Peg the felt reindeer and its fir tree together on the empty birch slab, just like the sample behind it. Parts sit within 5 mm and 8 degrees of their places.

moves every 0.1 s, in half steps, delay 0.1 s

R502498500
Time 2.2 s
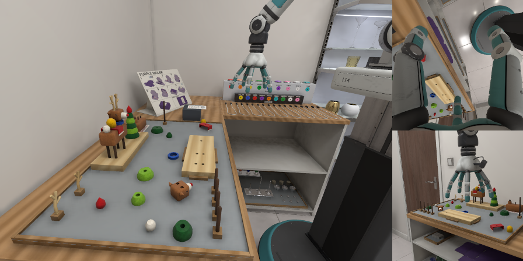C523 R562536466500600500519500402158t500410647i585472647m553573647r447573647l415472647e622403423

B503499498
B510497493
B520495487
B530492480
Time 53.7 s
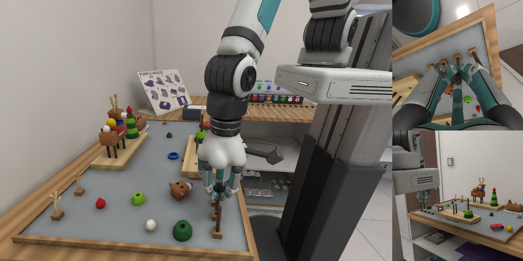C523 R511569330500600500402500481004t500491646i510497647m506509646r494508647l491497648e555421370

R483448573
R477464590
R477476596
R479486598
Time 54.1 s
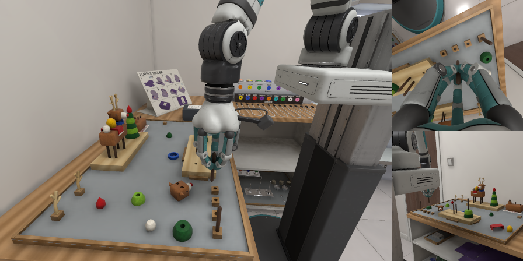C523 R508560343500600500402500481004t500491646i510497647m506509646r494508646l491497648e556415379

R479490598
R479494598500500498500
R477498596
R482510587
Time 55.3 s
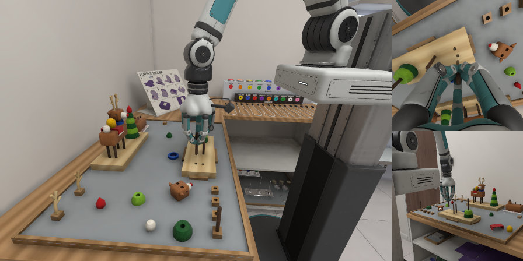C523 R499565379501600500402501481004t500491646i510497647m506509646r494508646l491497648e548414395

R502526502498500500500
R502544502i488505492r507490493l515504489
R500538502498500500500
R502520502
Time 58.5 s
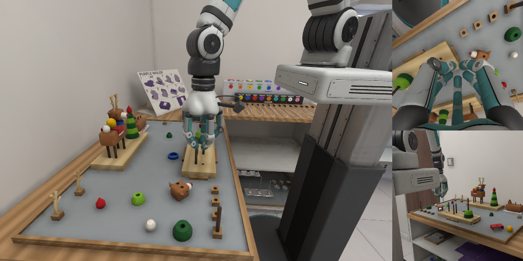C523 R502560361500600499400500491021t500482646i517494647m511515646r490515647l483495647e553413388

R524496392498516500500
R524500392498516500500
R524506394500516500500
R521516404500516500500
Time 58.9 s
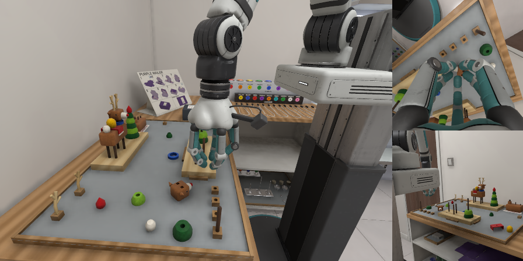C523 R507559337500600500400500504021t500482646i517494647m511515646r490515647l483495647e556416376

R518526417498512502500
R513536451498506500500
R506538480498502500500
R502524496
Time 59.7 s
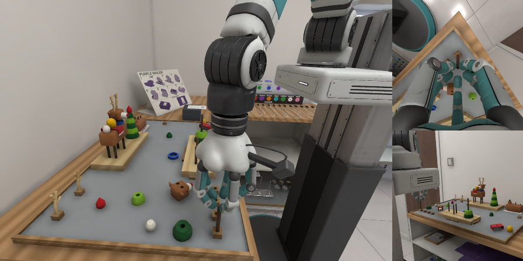C523 R511568318500600500401500512021t500482646i517494647m511515646r490515647l483495647e555425364

R502518500
R502528500502500500500
R502534500t500501500i498501500m499499500r501499500l502500499
R502536502i498501499m499499499r501498499l503501499
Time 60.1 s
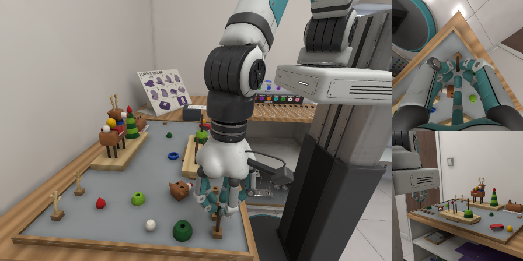C523 R511573318500600501401500512021t500482646i517494647m511515646r490515647l483495647e553429362

R504534502t500504498i494502497m496495497r504494497l507502496
R502522502t500502500i498501500m499498500r501498500l503501500
R502508502t500503501i497501501m499498501r502498501l503501501
Rm499499502r501498502
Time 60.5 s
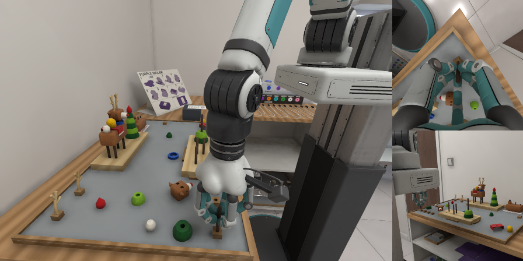C523 R511579318500600501401500512014t500485646i514496646m509512645r492511646l488496645e551432360

Rt500504501i496501501m498497501r502497501l504501501
R502498502t500505500i495501500m497496500r503495500l505502500
Rt500506500i495502500m497495500r504495500l506502500
Rt500507499i498500499m496495499r504494501l507502501
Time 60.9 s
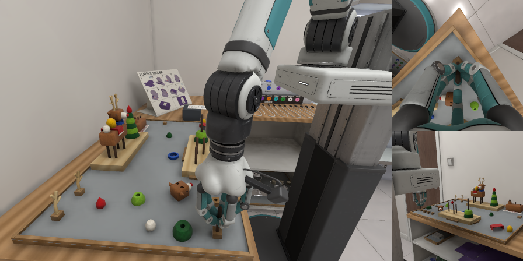C523 R511579318500600501401500512009t500487647i512496647m508511647r493510648l489497648e551432360

R502494502t500502499i496501498m498498499r503497498l504501498
R502478502t500505497i491503495m495494495r506492493l509503494
R502454502t500508494i486504492m492490492r509488489l513504490
R501430510t500510494i485505491m491488491r510487489l515505489
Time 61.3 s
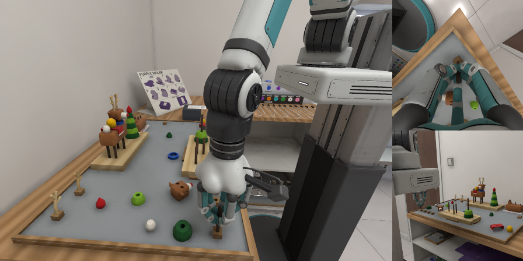C523 R511576318500600501401500512005t500490647i511497648m507509647r494508648l491497648e553429361

R501420528m492489492r509487490
R496432560t500509495
R493454590500498500500l514505491
R490472608500496500500
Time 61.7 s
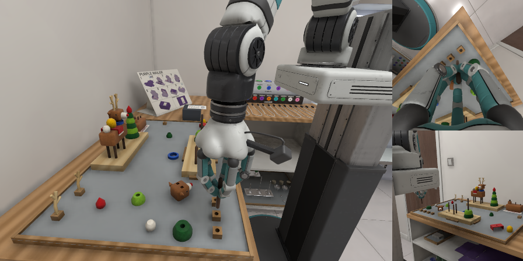C523 R510563324500600500401500512004t500490647i510497647m506509647r494508648l492497647e556420369

R491482612500496500500
R491488612500496500500
R491490612502496500500
R491494612502496500500
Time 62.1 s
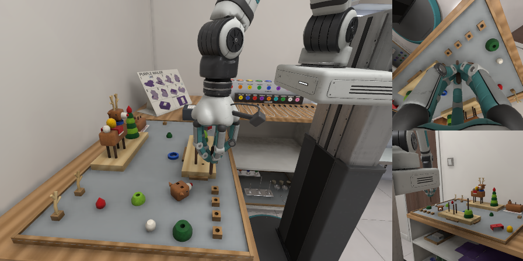C523 R507558350500600500400500509004t500490647i510497647m506509647r494508648l492497647e557412385

R492498610502496500500
R492508602
R494516588500498500500
R496530558
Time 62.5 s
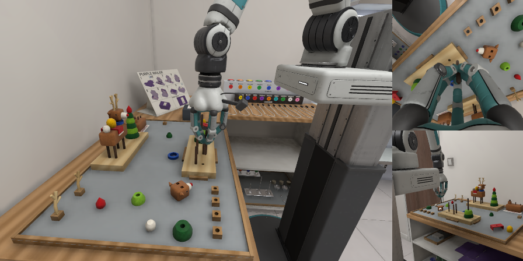C523 R505559371500600500400500507004t500490647i510497647m506509647r494508648l492497647e555410392

R499534530502498500500
R501522512
R502506504
hold
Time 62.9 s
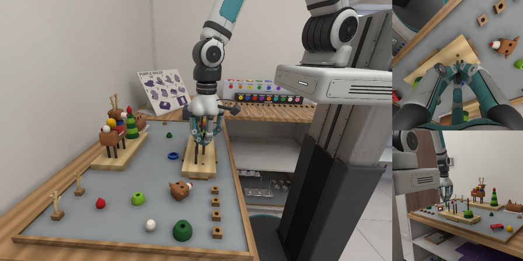C523 R504565379500600500400500505004t500490647i510497647m506509647r494508648l492497647e550413395

hold
R504524504494500499500
R504546504490500499500
R502540504492500501500
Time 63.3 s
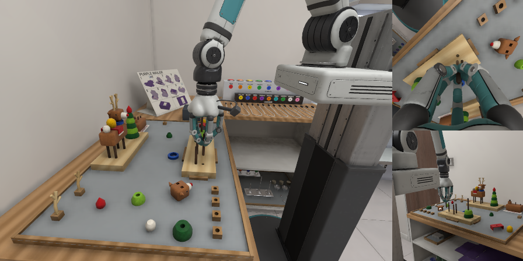C523 R505569379501600498400501505004t500490647i510497647m506509647r494508648l492497647e546416395

R500518502
R504510502
R504512502
R502518502
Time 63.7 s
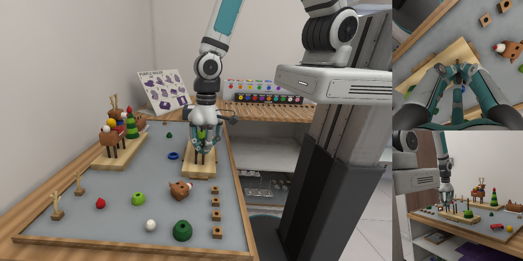C523 R505573379500600495400500505004t500490647i510497647m506509647r494508648l492497647e544417395

R500522502
R502514502
Rt500508495i486506491l514506491
hold
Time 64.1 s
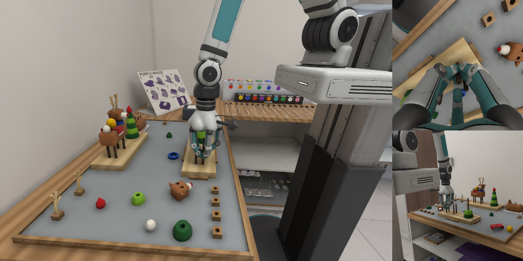C523 R505577379500600495400500505004t500490647i510497647m506509647r494508648l492497647e541420394

hold
Rt500506497i490504494m494492494r507491493l511504493
Rt500502499i496501498m498497498r503497498l504501498
Rt500499500i501500500m501500500r499500500l500499500
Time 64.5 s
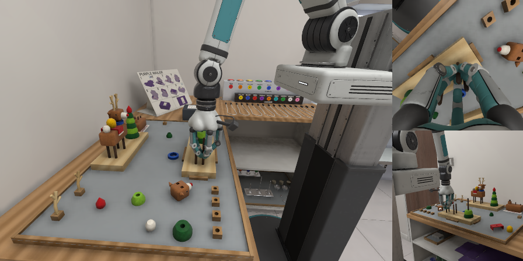C523 R505577379500600495400500505006t500490647i510497647m507509647r494509648l491497648e541420394

Rl499500500
Rt500499500i501500500m500501500r500500499
Rm500501499r500501499l499500499
Rt500497499i503499499m502503499r499502499l497499499
Rt500493499i506498499m504505499r496507499l492497499
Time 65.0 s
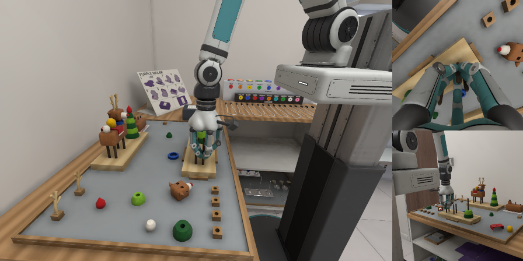C523 R505577379500600495400500505008t500488647i512496648m508510647r493509648l489497648e541420394

Rt500494499i505498499m503504500r496505499l493498499
Rt500497501i503499500r497503500l496498500
R502494500r499501500
R502478500
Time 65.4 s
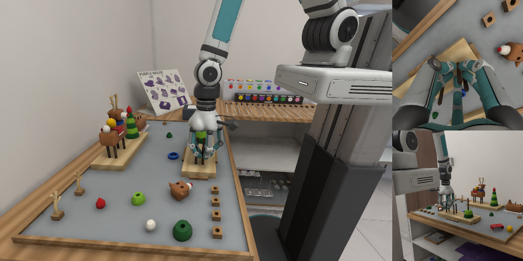C523 R505577379500600495400500505020t500482647i517495647m511514646r489514647l483495647e542420394

R502456502
R502430502
R499416506t500499499i501500500r500501500l499500500
R482418520500496498500t500495499i504499500m502503500r498504500l496499500
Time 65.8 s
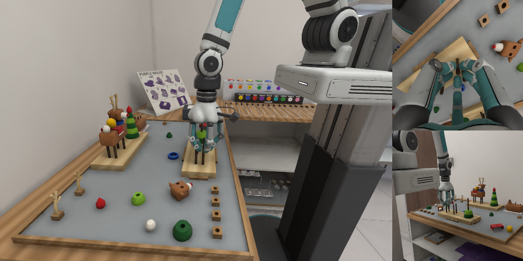C523 R505566379500600495400500505020t500483647i517495647m511515646r489514646l483494647e551412397

R460430540500492498500t500492500i508498500m504506500r495506500l493498500
R440454559500484500500t500491500i509497500m505508500r494507500l491497500
R431476570502478500500
R425490575502476500500l496499500
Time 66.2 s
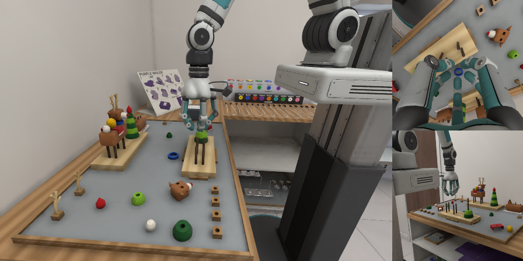C523 R495554388501600495400501497035t500474647i524492647m514520646r485520646l476492647e553409404

R425494575502474500500
R426498577502472500500r500501500
R427498575502472502500
R425498575502474502500
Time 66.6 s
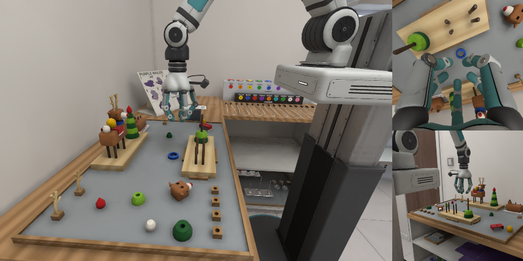C523 R478553404502600497403501477040t500472646i527491647m516523646r483522646l473491647e544415411

R425498575502474502500
R427498575502474502500
R427498575502474502500
R427498575502474502500
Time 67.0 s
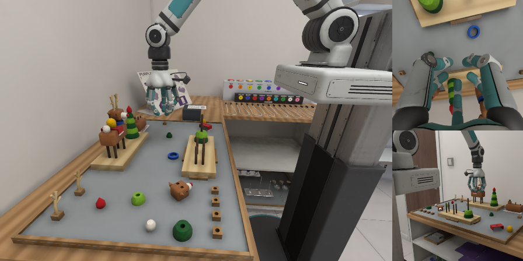C523 R461553420502600498409501458040t500472646i527491647m516523646r484523646l473491647e536424418

R427498575502474502500
R427498575502472502500
R425500575502472502500
R425502575502474502500
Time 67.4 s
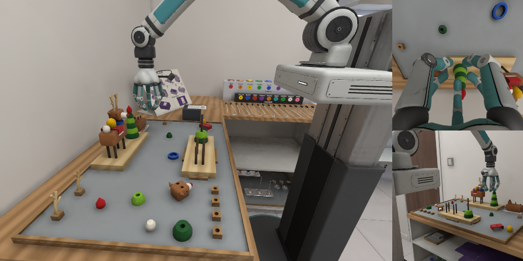C523 R445553436501600499420500440040t500472646i527491647m516523646r484523646l473491647e527436425

R427504573502476502500
R433510568502478502500
R438516564502482502500
R451532550502488502500
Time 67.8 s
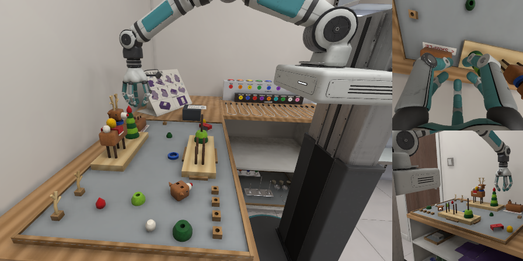C523 R429555452501600500431501427040t500472646i527491647m516523646r484523646l473491647e519455432

R469552533502494502500
R484558517
R495552506500498502500
R500532500
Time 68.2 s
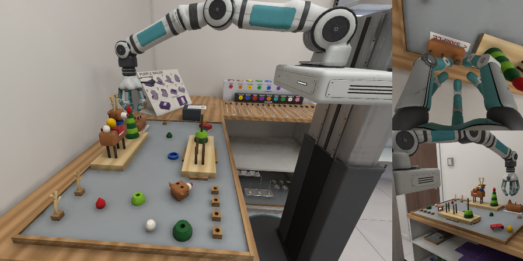C523 R422566458501600500435501424040t500472646i527491647m516523646r484523646l473491647e516472434

R502512498
hold
hold
hold
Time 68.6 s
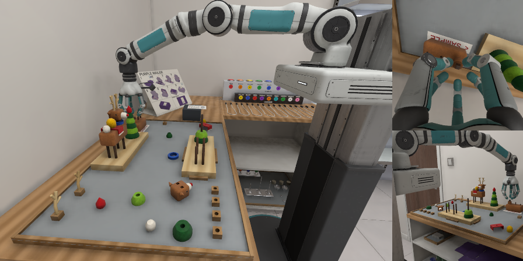C523 R422569458501600500435500424040t500472646i527491647m516523646r484523646l473491647e516473434

hold
hold
hold
R504498498
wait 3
R502506502
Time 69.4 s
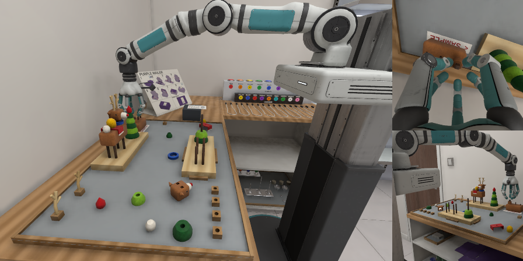C523 R422569457501600500435500424040t500472646i527491647m516523646r484523646l473491647e516473434

R502516502500502502500
R504522502
R504524500
R504524500
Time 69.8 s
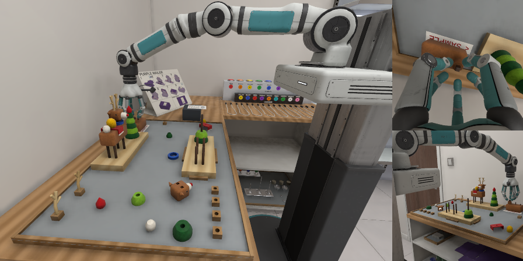C523 R422572458500600500434500425040t500472646i527491647m516523646r484523646l473491647e516475434

R504522498t500501500i498500500m500499500r501499500l502501500
R504514500t500505500i495501500m498496500r503496500l505502500
R502508500
Rt500505500i495502500m497496500r503496500l505501500
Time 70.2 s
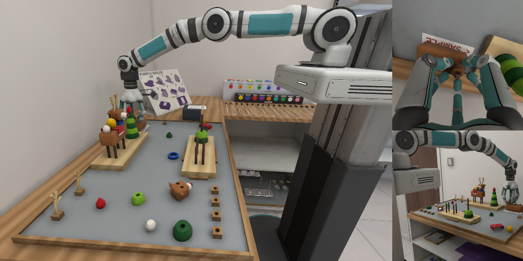C523 R422577458500600500434500425035t500475646i524492647m515521647r485521647l476492647e515479434

Rt500505500i495502500m497496500r503496500l505501500
Rt500505500i495502500m497496500r503496500l505501500
Rt500505500i495502500m497496500r503496500l505502500
Rt500499500i494502500m497496500r503496500l506502500
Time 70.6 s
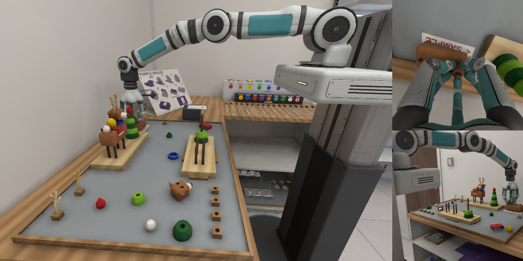C523 R422578458500600500434500425025t500481647i519494647m512517647r488517647l481494647e515479434

Rt500503499i495501498m498496498r502497498l504502498
Rt500508496i488503493m493490494r507491494l511504493
R504496500t500514493i482506488m489485489r511485489l518506488
R504476500t500514492i480507487m488484488r512484488l520506487
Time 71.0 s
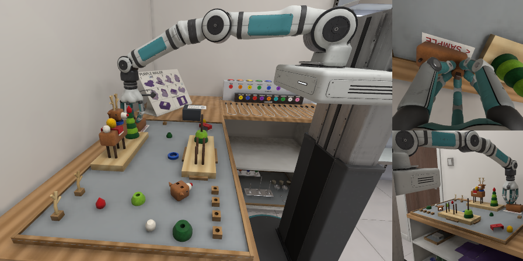C523 R422578458500600500434500425022t500481647i518494647m511516647r489515647l482494647e515479434

R506454499l519506488
R515432491500508500500i481506488
R528426479500520500500
R545436466500540500500
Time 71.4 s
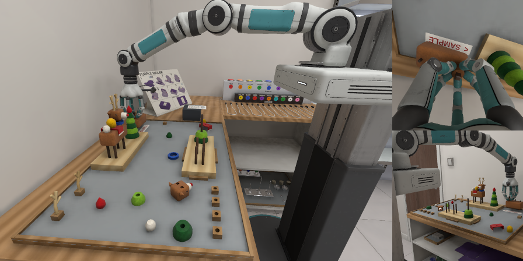C523 R424567457500600500431500427021t500482646i517494647m511515646r489515646l483494646e517463433

R558456457500558500500
R560468456500566500500
R558474455498568498500
R558480457498570498500
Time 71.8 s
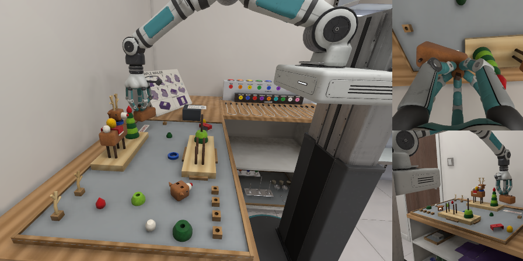C523 R434559449499600500410499456021t500482646i517494647m511515646r489515646l483494646e522447430

R558482457500570500500
R558480457500570500500
R560480456498570498500
R560482456498570498500
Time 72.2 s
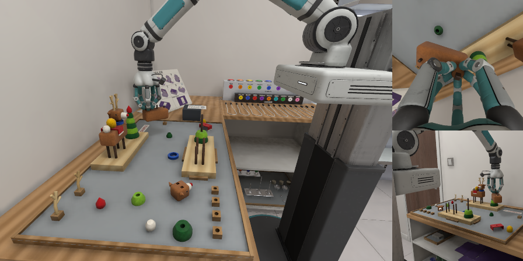C523 R448555438499600500401499514021t500482646i517494647m511515646r489515646l483494646e531430424

R558482457500570500500
R558482457500568500500
R558482457500568500500
R558484457498570500500
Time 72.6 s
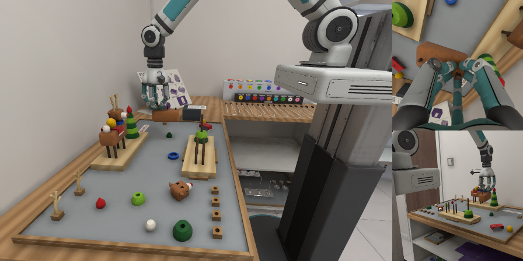C523 R459552430499600501417499555021t500482646i517494647m511515646r489515646l483494646e537423420

R558482457498570498500
R558482457500570498500
R558482457500570500500
R560484458498570500500
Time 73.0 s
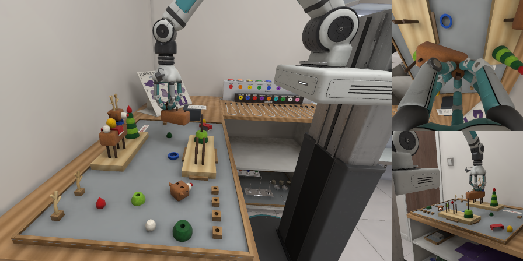C523 R473548419500600501461499592021t500482646i517494647m511515646r489515646l483494646e547413415

R560482458498568500500
R558484457500568500500
R558484457500570500500
R558488457498570498500
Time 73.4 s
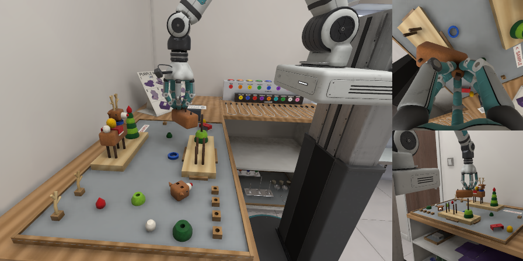C523 R485545409500600501512499599021t500482646i517494647m511515646r489515646l483494646e556407411

R560490458498568500500
R562498456500560500500
R562506456500548500500
R545522468498530500500
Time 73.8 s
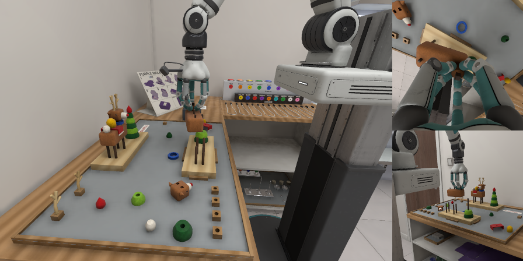C523 R496544401500600501552500586021t500482646i517494647m511515646r489515646l483494646e562403408

R524530484498512498500
R510522497498504498500
hold
hold
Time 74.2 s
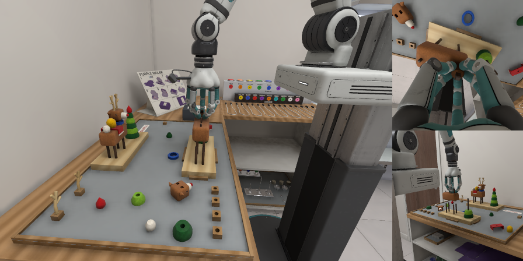C523 R502549396500600500563499577021t500482646i517494647m511515646r489515646l483494646e562404406

hold
R502498502
hold
R500500504
